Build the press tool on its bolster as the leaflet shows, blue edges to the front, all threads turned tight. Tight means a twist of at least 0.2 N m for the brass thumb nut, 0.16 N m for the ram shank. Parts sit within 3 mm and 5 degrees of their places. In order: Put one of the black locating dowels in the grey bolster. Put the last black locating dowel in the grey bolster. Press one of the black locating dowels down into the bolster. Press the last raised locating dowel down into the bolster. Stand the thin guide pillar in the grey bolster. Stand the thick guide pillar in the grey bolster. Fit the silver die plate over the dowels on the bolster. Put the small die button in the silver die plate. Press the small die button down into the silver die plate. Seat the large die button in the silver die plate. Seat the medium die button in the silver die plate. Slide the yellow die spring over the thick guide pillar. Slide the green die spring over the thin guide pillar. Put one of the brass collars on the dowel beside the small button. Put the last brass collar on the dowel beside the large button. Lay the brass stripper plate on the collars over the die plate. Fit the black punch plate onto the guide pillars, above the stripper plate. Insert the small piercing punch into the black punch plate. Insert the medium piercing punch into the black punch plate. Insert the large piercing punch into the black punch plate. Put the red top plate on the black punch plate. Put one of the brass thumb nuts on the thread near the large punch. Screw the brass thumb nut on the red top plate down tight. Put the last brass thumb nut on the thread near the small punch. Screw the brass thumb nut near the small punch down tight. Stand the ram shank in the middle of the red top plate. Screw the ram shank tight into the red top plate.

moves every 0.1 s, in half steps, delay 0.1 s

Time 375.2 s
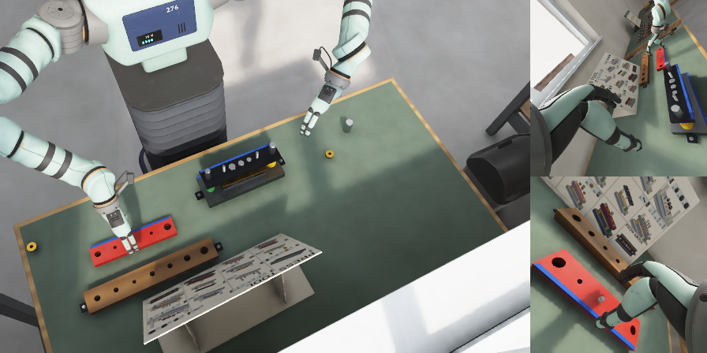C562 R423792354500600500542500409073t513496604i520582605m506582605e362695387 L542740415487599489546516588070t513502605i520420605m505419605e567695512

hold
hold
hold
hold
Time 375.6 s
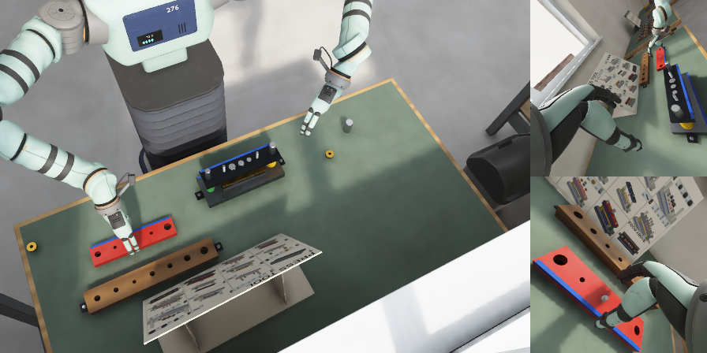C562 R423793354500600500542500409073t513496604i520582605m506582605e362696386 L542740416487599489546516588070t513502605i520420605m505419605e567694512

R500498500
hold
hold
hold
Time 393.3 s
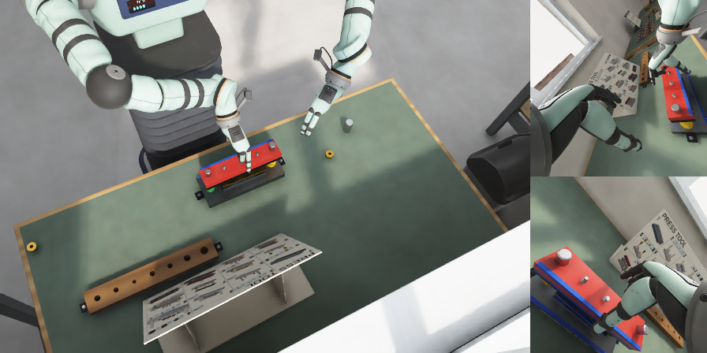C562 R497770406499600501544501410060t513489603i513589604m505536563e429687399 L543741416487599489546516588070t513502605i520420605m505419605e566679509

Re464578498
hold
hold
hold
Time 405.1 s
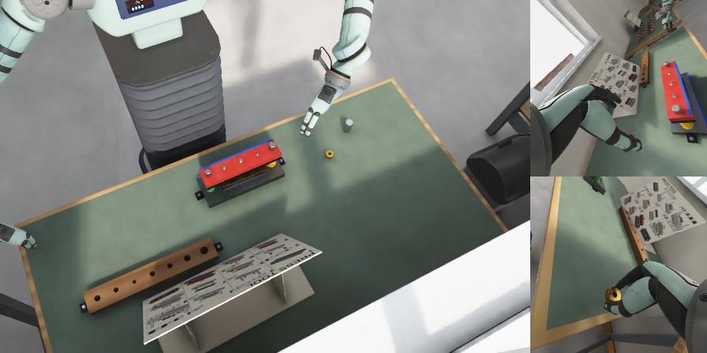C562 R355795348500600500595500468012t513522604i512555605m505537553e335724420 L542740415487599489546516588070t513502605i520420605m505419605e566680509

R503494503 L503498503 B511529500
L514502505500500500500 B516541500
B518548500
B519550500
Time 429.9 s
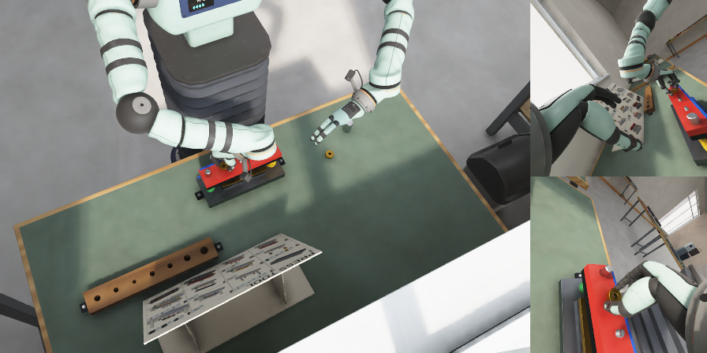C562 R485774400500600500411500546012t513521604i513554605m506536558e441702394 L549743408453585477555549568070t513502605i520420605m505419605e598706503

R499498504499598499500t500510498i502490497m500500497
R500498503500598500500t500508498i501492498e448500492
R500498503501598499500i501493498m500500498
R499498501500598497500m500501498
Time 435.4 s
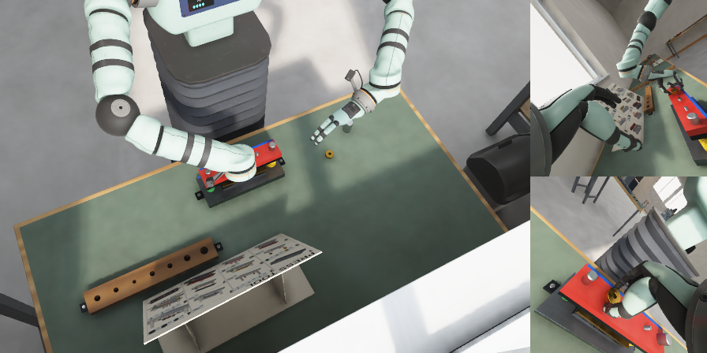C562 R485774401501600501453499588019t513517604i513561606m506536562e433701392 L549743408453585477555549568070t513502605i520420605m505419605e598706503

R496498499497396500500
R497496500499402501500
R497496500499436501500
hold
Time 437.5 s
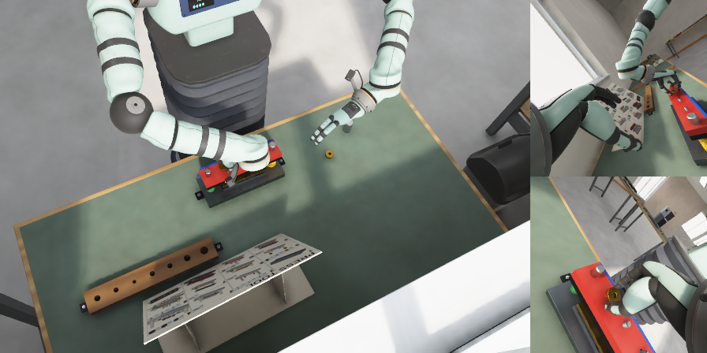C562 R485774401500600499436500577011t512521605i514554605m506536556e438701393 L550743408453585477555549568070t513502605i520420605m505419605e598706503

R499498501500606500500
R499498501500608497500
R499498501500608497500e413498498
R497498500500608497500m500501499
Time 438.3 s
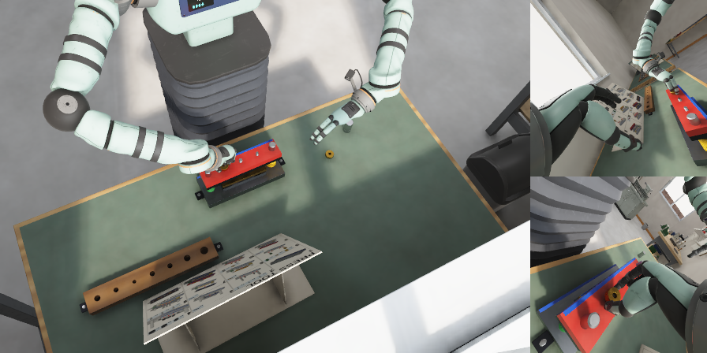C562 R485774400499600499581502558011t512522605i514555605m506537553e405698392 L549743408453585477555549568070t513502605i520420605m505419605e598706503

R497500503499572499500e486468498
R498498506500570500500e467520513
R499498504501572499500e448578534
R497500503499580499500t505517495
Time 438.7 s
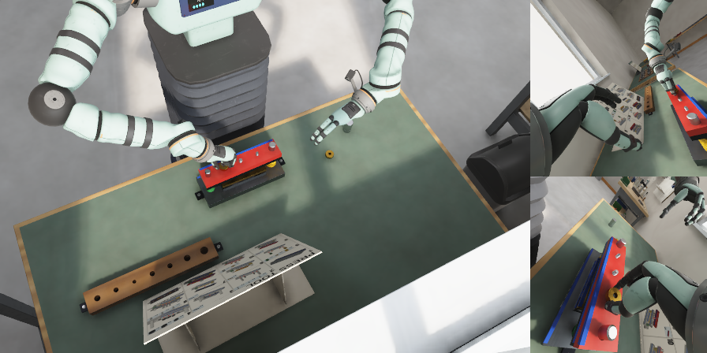C562 R485775400498600501600501505011t511522604i513555605m506537553e399695393 L549743408453585477555549568070t513502605i520420605m505419605e598706503

R497498503497592500500
R499498501496604499500
R500498500496610499500
R499498501497610500500
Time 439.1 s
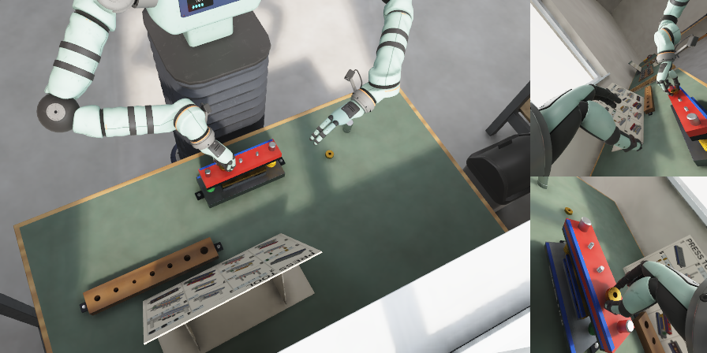C562 R485775400499600501578501437011t513522604i513555605m506537553e393715402 L549743408453585477555549568070t513502605i520420605m505419605e598706503

R499498501497608500500
R499498501496598502500
R499496501496558502500
hold
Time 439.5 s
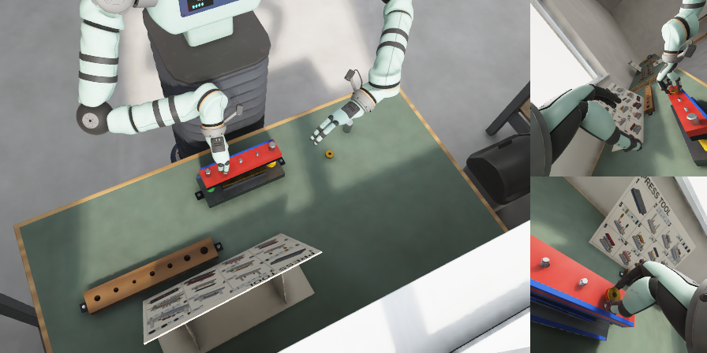C562 R485775400500600501514501401011t513522605i513555605m506537553e406737414 L549743408453585477555549568070t513502605i520420605m505419605e598706503

R499498501
R499498501499500501500
hold
hold
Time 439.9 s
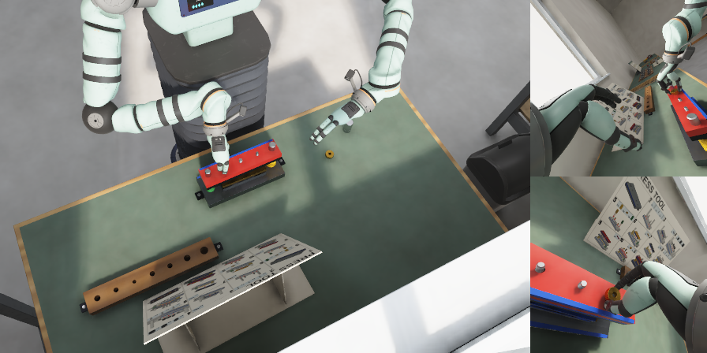C562 R485775400500600500511500401012t513521605i513554605m506537553e408740416 L549743408453585477555549568070t513502605i520420605m505419605e598706503

hold
hold
hold
R499496501500498500500t502509498i501491498
R499498501500492500500t499500500i500499500
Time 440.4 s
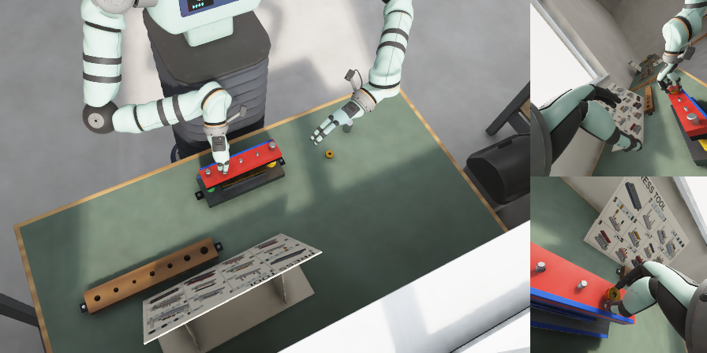C562 R485775400500600500511500401012t513521605i513554605m506537553e408740416 L549743408453585477555549568070t513502605i520420605m505419605e598706503

R499498501500484500500t500499500i500501500e487478478
R500496500500474500500t500498500i500501500
R499498501500454500500t500498500i500502500
R499498501500434500500t500498500i500502500
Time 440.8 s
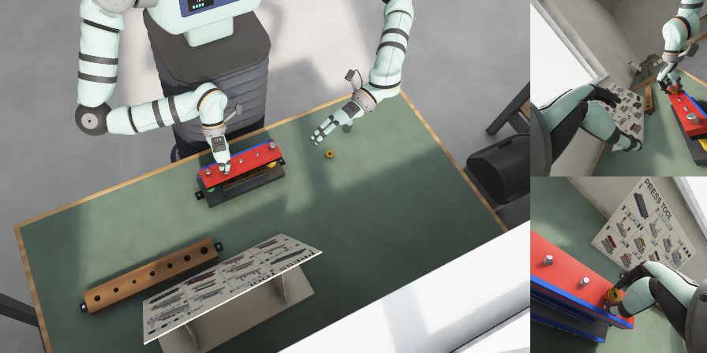C562 R485775400499600499528500404015t513519605i513557606m506537553e405736412 L549743408453585477555549568070t513502605i520420605m505419605e598706503

R499496501503416500500t500497500i500505500m500499504
R499496501503404500500m500500505e451408459
R497498503501398499500t500499500m499500506
R497498503503396500500m499500505
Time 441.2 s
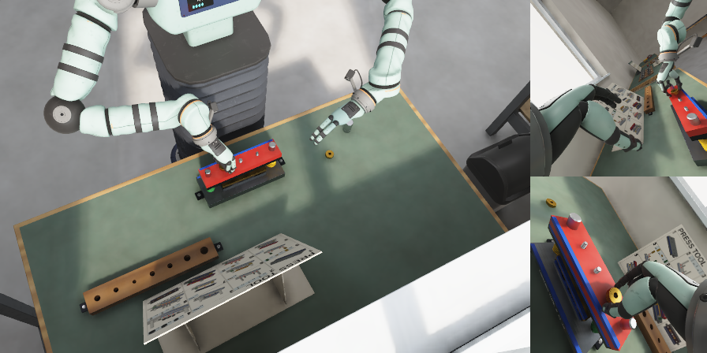C562 R485775400499600499581501442020t513516605i513561606m506537557e395719403 L549743408453585477555549568070t513502605i520420605m505419605e598706503

R500496503503404500500m500500504
R500494503501412499500m500500503e538398454
R499496501501418499500
R498496496500426500500e544454477
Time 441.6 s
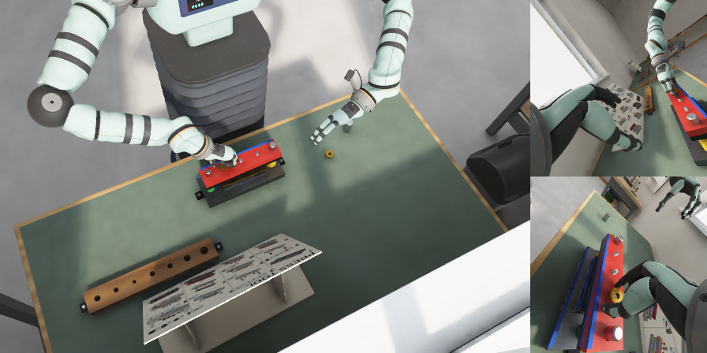C562 R485775401499600499600501510020t513516605i513562606m505537562e397699395 L549743408453585477555549568070t513502605i520420605m505419605e598706503

R501494496500430500500e521516497
R499494504503420500500
R498496506503406500500
R499496504503398500500
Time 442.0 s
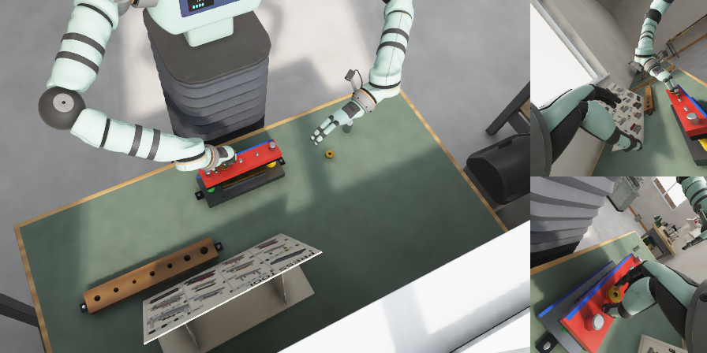C562 R485775400499600499577501564020t513516605i513562606m505537562e404697392 L549743408453585477555549568070t513502605i520420605m505419605e598706503

R499496504501396501500
R500498503500396500500
R500498503499398501500
R497496503499398501500e589494501
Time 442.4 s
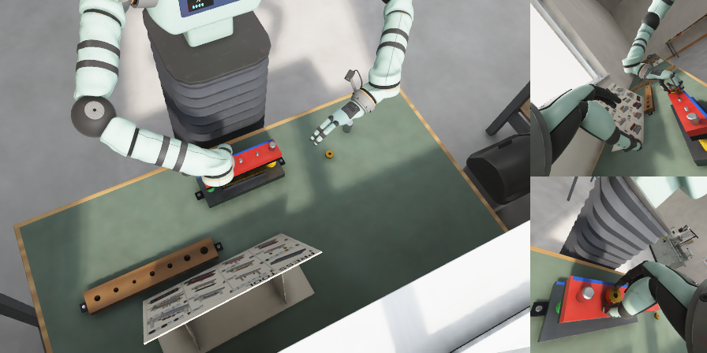C562 R485775401501600500508500600020t513516605i513562606m505537562e419702391 L549743408453585477555549568070t513502605i520420605m505419605e598706503

R496496502499396501500
R496498502499396501500
R497498500497398500500
R497498500496398502500
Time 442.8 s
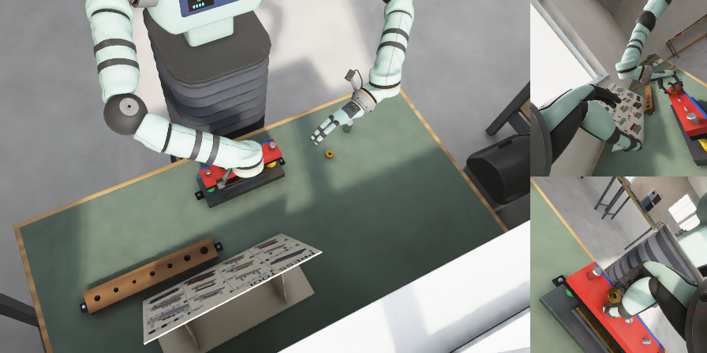C562 R485775401501600501435500576020t513516605i513562606m505537562e435701392 L549743408453585477555549568070t513502605i520420605m505419605e598706503

R497498500496398502500
R497498500499428501500
R497496500499472501500
hold
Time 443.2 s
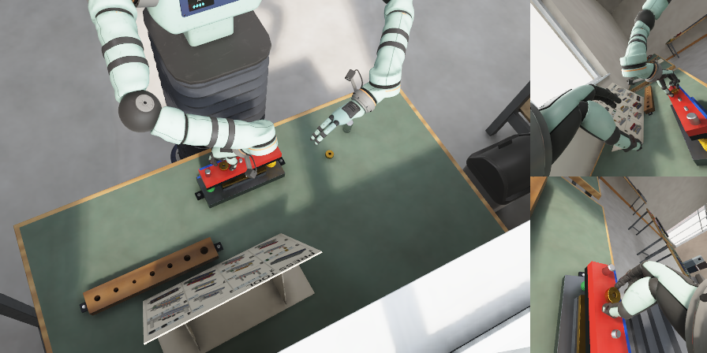C562 R485775401500600501403499525020t513516605i513562606m505537562e443701394 L550743408453585477555549568070t513502605i520420605m505419605e598706503

hold
Rt499502500i499497500
Rt499506500i499494500
Ri500493500
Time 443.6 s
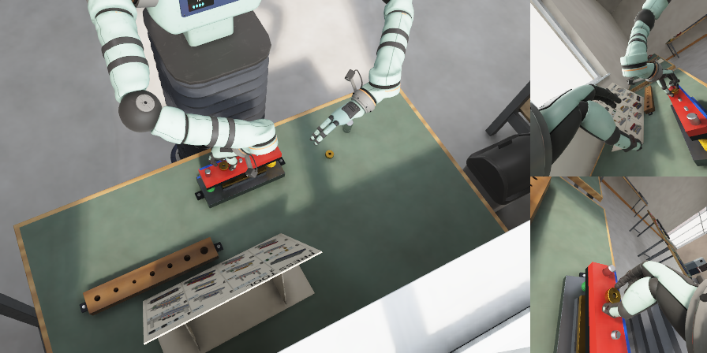C562 R485774400499600500403499524019t513517605i513562606m505537562e443701394 L549743408453585477555549568070t513502605i520420605m505419605e598706503

Rt500505500i500492500
Rt500500499i500492500
Rt501505499i501494498
Rt501512497i502489496m500500498
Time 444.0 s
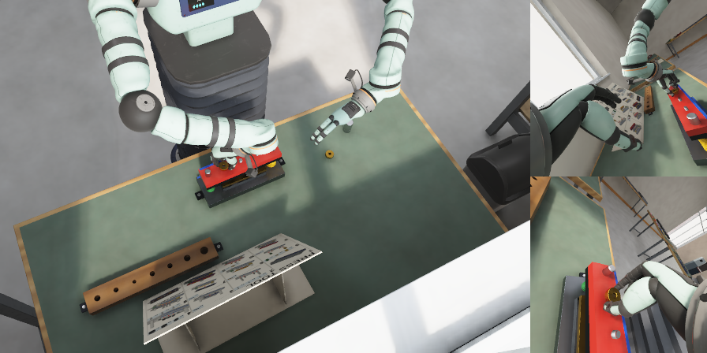C562 R485774400499600500403499525014t513519605i512555607m505537562e443701394 L549743408453585477555549568070t513502605i520420605m505419605e598706503

Rt501519495i503484494m500500497
hold
R497498500500518500500i502484494m500500497
R497498500500546500500
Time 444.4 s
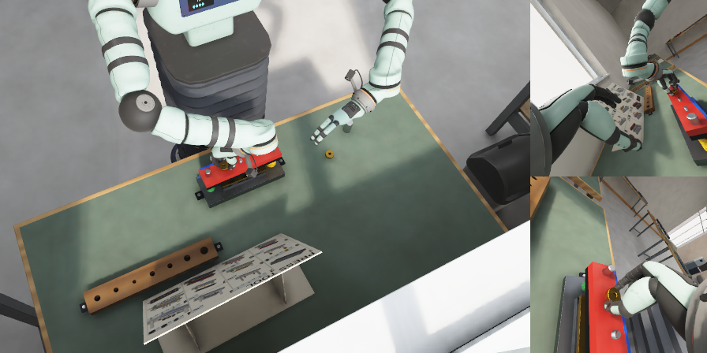C562 R485775401499600500403499525012t513521604i513554606m505537560e443701394 L549743408453585477555549568070t513502605i520420605m505419605e598706503

R497498503499574499500t502518495m500500497
R497498503499594499500t503518495
R499498501501602499500
R499498501501606499500m500500498e440502490
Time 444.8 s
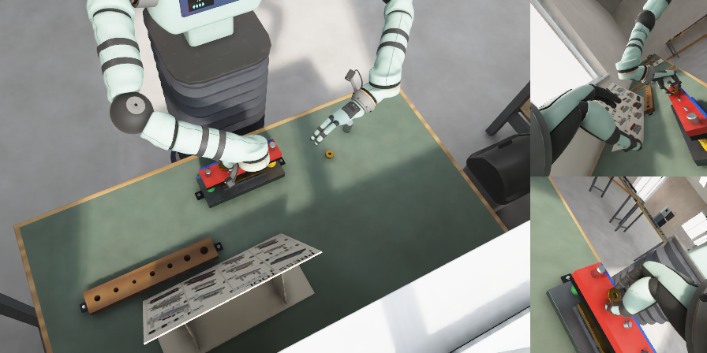C562 R485775401499600499436500577012t511521604i513554605m505537556e439701393 L549743408453585477555549568070t513502605i520420605m505419605e598706503

R499498501499606499500
R500496503499606499500
R499498501500606497500m500500498
R499498501500606497500e412496503
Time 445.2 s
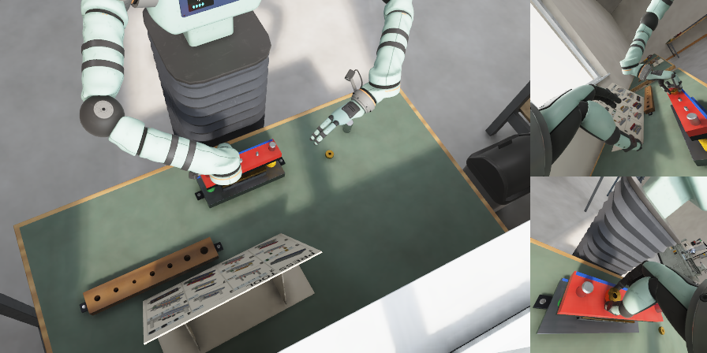C562 R485775401499600499513501599011t512521604i513554605m505537555e423702391 L549743408453585477555549568070t513502605i520420605m505419605e598706503

R499498501500606497500
R500498500499606499500
R499498499500598500500
R499498499499584499500e472460499
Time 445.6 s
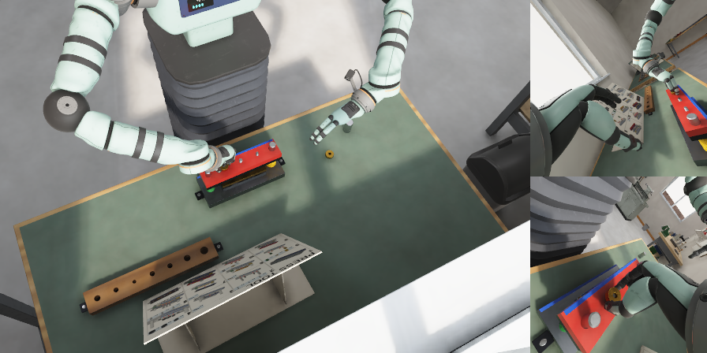C562 R485775400498600499581502559011t512522604i513555605m505537553e405699392 L549743408453585477555549568070t513502605i520420605m505419605e598706503

R499498501499576499500e477476501
R499498504501576499500e457536521
R497498503500578497500e448578537
R497498500499586499500
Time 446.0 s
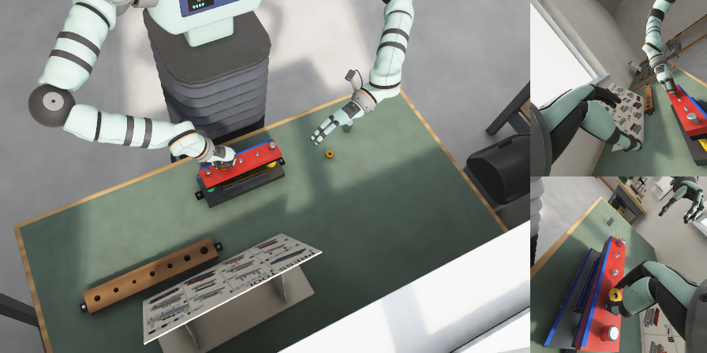C562 R485775401499600501600501502011t511522604i513555605m505537553e398698394 L549743408453585477555549568070t513502605i520420605m505419605e598706503

R499498501497596500500
R497498500496604499500
R499498499496608499500
R499498499497608500500
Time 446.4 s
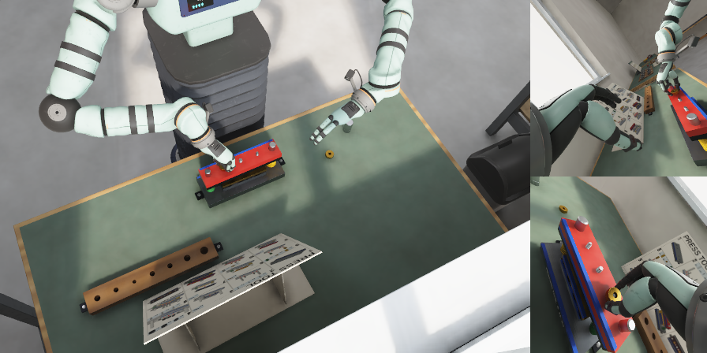C562 R485775400500600501575501434011t512522604i513555605m505537553e393717403 L549743408453585477555549568070t513502605i520420605m505419605e598706503

R497498500499608501500
R497498500497590503500
R497496500496548502500
R499496501497514503500
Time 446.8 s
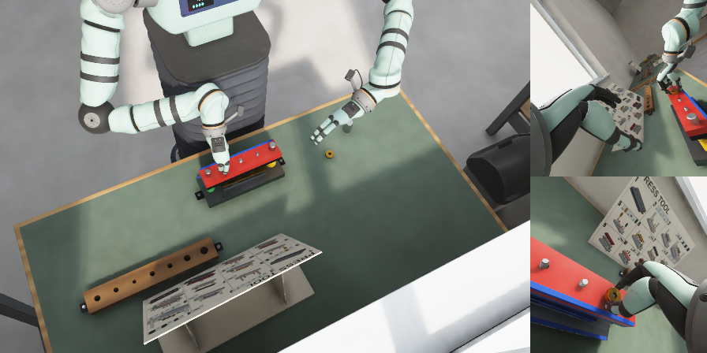C562 R485775400501600501517501402011t512521604i513554605m505537553e406738415 L549743408453585477555549568070t513502605i520420605m505419605e598706503

hold
Rt504517495m500501500
hold
hold
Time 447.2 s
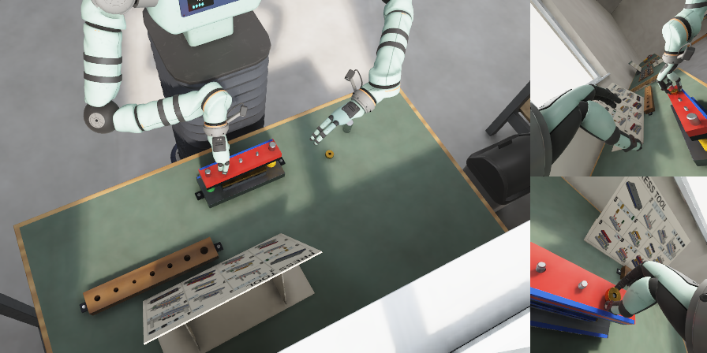C562 R485775400499600500511500401011t512521604i513554605m505537553e408741417 L549743408453585477555549568070t513502605i520420605m505419605e598706503

hold
hold
hold
R497498500499498499500t502515496i502486496
R499498501499494499500t501506499i501494499
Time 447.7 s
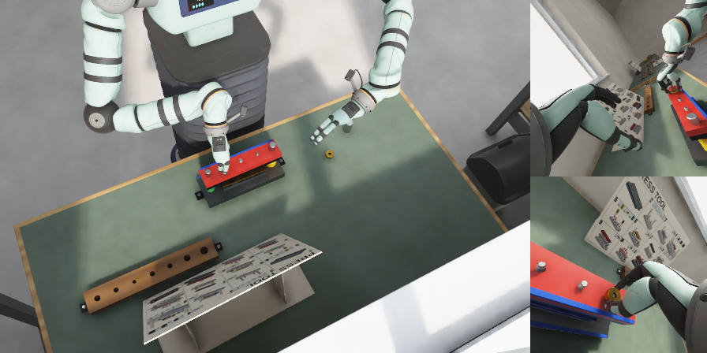C562 R485775400499600500511500401012t513521605i513554605m505538553e408741417 L549743408453585477555549568070t513502605i520420605m505419605e598706503

R499496501500484500500t500499500i500501500e487478478
R497498500500474500500t500499500i500501500
R500498500500454500500t500498500i500501500
R499498501501434501500t500498500i500502500
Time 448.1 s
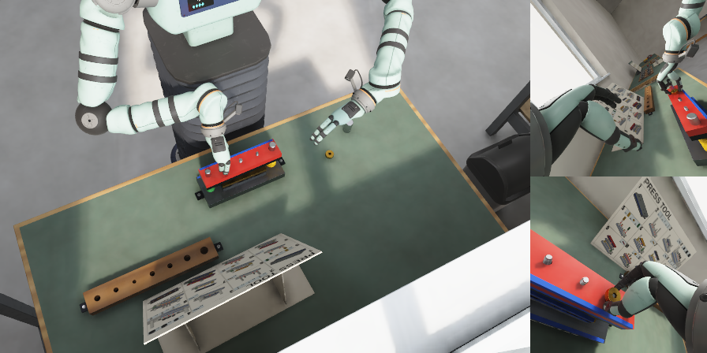C562 R485775400500600499528499404015t513519605i512556605m505538553e405736413 L549743408453585477555549568070t513502605i520420605m505419605e598706503

R497498503503416500500t499497500i500505500
R497496503503404500500m500499504
R499496501501398499500t499499500m500498506e463406460
R500498503503398500500m500499506
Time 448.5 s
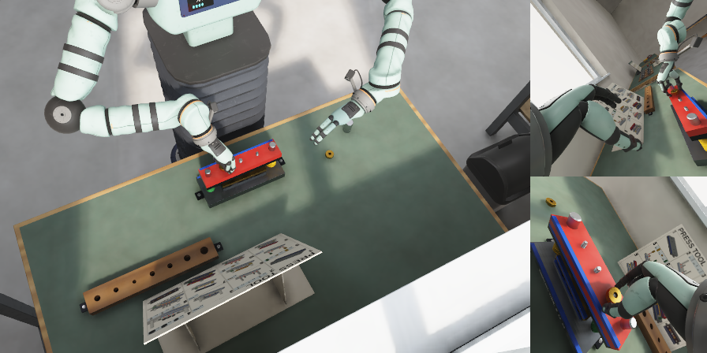C562 R485775400499600499581501441020t513516605i512561605m505537555e395721404 L549743408453585477555549568070t513502605i520420605m505419605e598706503

R499496504503400500500m500500505
R499496504504402498500t500501500
R499496499501412499500
R500496494500424500500m500500502e538468481
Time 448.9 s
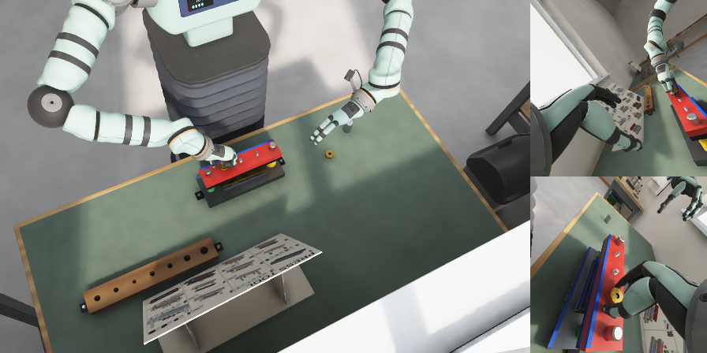C562 R485775401499600500599501513019t513517605i512562605m505536561e397700395 L549743408453585477555549568070t513502605i520420605m505419605e598706503

R500496500501426501500
R498496506503414500500
R498496506501402499500
R499496504501398499500
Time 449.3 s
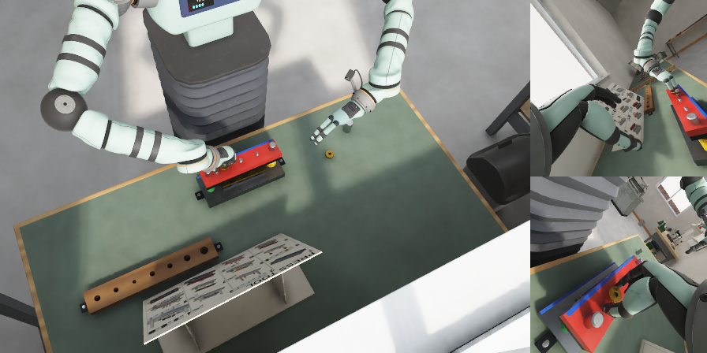C562 R485775400499600499573501569019t513517605i512562605m505536562e404698392 L549743408453585477555549568070t513502605i520420605m505419605e598706503

R500496503501398501500
R500496503500398503500
R500498503499398501500
R499498501499398501500e585494503
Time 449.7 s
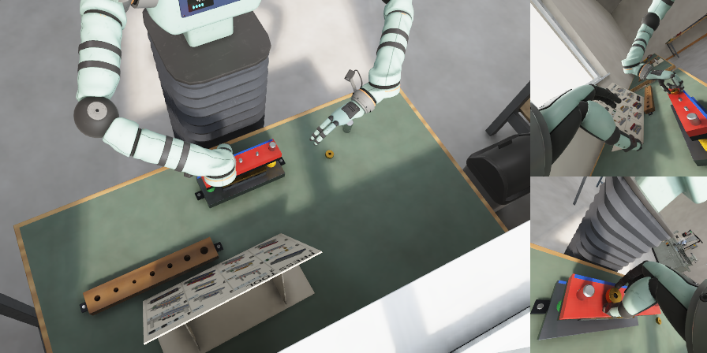C562 R485775401500600500503500600019t513517605i512562605m505536562e420703391 L549743408453585477555549568070t513502605i520420605m505419605e598706503

R496496502499398501500
R496496502499398501500
R496498499497398500500
R496498499497398500500
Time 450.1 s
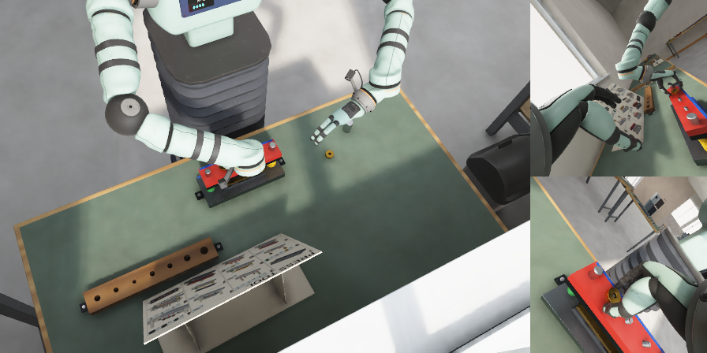C562 R485775401500600501432500573019t513517605i512562605m505536562e436702393 L549743408453585477555549568070t513502605i520420605m505419605e598706503

R497498500499408501500
R497498500499446501500
R497498500
hold
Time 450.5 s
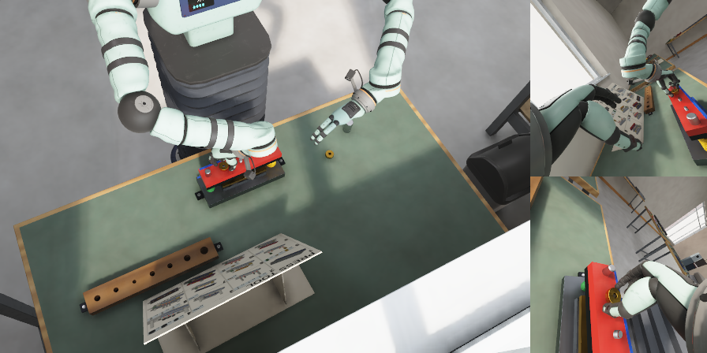C562 R485775400500600501404500528019t513517605i512562605m505536562e442702394 L550743408453585477555549568070t513502605i520420605m505419605e598706503

hold
Rt500504500i500496500
Rt500506500i500494500
Rt500506500i500494500
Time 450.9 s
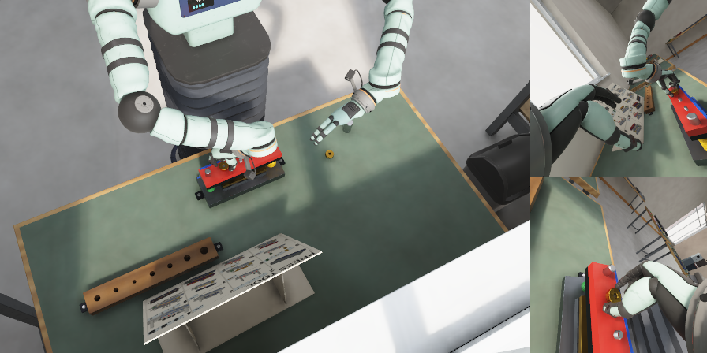C562 R485775400500600500404500528016t513519605i512560606m505536562e443702394 L549743408453585477555549568070t513502605i520420605m505419605e598706503

Rt500501500i500494500
Rt500502499i500498499
Rt500509498i501492498m500500499
Rt501515496i502487496m500500497
Rt502519495i503484495
R499496501500506500500t501518495m500500497
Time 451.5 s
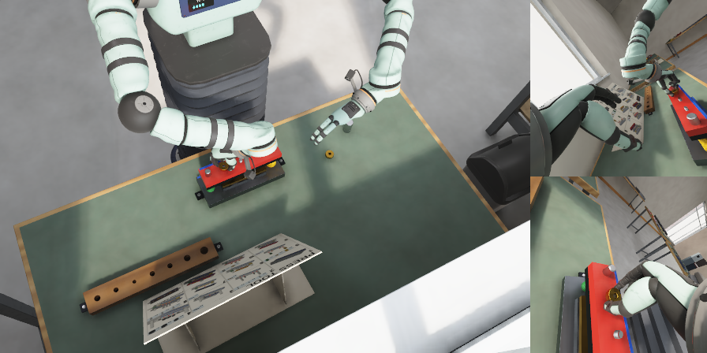C562 R485775400500600500404500529012t513521605i512555605m505536561e443702394 L549743408453585477555549568070t513502605i520420605m505419605e598706503

R497496503500528500500m500500497
R496498502499556499500i502484495
R496498502499582499500m500500497
R497498503500598500500
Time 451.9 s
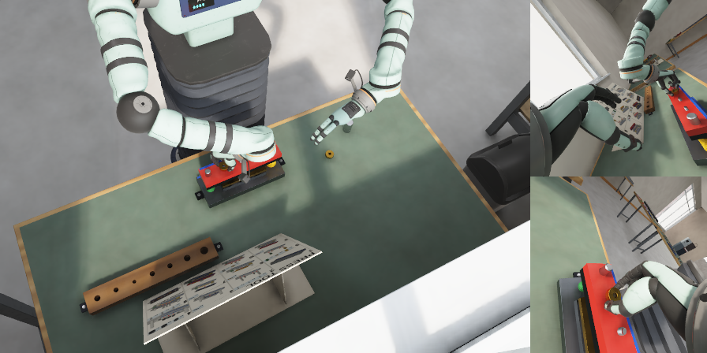C562 R485775400500600500413500549011t512522605i514555605m506536558e441702394 L550743408453585477555549568070t513502605i520420605m505419605e598706503

R497498503500604500500t503512497i501489497m500500497
R497498503499604499500t503511497i501491497e437498490
R500498503500604497500t503509498i501492498m500500498
R499498501500606497500t503511497i501491497m500501498
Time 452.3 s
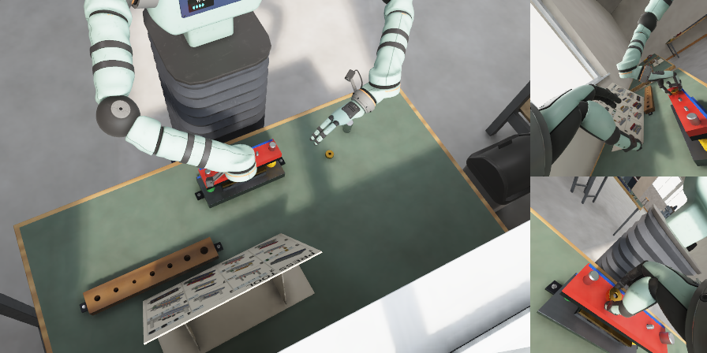C562 R485775401499600499473501596011t512521605i513555605m506537555e430702392 L549743408453585477555549568070t513502605i520420605m505419605e598706503

R499498501501604499500t502513497i501489497
R499498501500604500500t502515496i501487496
R500498500499606499500t502516496i502486496e425482506
R500498500499602499500t502517495i502484495
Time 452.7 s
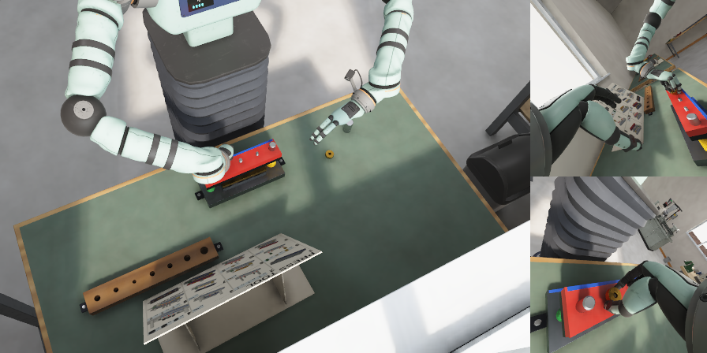C562 R485775401499600500552501585012t513522605i513555605m506537553e411702392 L549743408453585477555549568070t513502605i520420605m505419605e598706503

R499498499499592499500
R499498499499582499500e472472502
R499498504500578497500e463516515
R499498504500580497500e450572536
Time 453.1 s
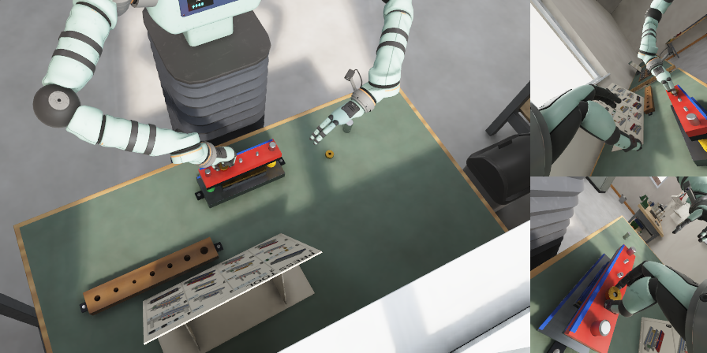C562 R485775400498600500595502530011t514523604i512556605m506537553e401695392 L549743408453585477555549568070t513502605i520420605m505419605e598706503

R499498501499588499500t502515496i503486496
R499498499497596500500t503517495i503484495
R499498499497604500500
R500498500497608500500
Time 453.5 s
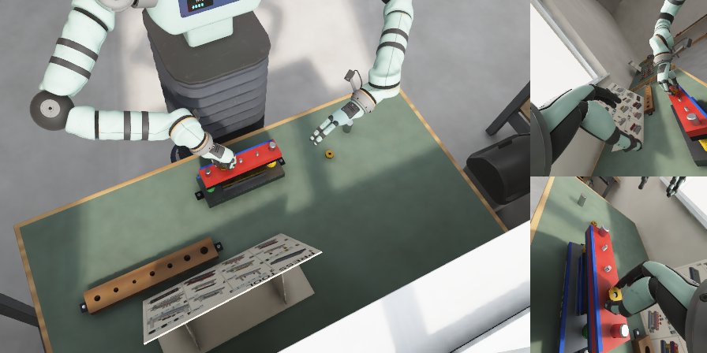C562 R485775400499600501593501464011t512522604i514555605m506537553e392712401 L549743408453585477555549568070t513502605i520420605m505419605e598706503

R500498500497608500500
R499498499497608500500t507517496
R499496501496600502500
R502496504497560503500t512517495i501486495
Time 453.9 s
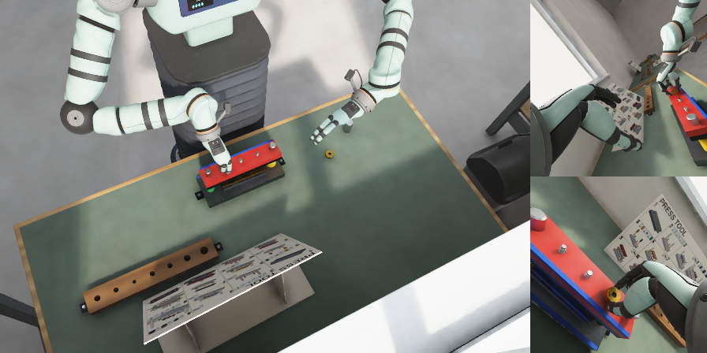C562 R485775399501600501537501407010t507522604i514553605m506537553e401733411 L549743408453585477555549568070t513502605i520420605m505419605e598706503

R505496507497520503500
hold
hold
hold
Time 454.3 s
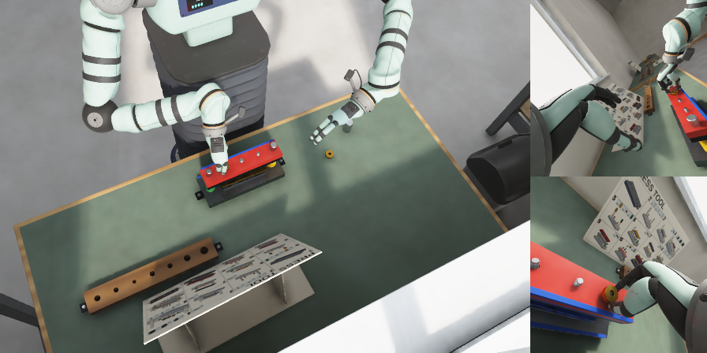C562 R484775399500600500511500401007t508525603i513552605m506537553e407741418 L549743408453585477555549568070t513502605i520420605m505419605e598706503

hold
hold
Rt510513496i502489496
hold
hold
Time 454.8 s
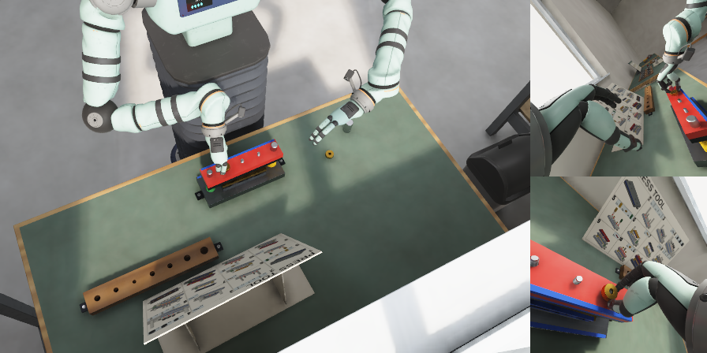C562 R484775399500600499511499401006t510526603i513552604m506537553e408741418 L549743408453585477555549568070t513502605i520420605m505419605e598706503

Rt505507498i501494498
Rt499500500i500499500
Rt500499500i500501500
Rt501499500i500501500
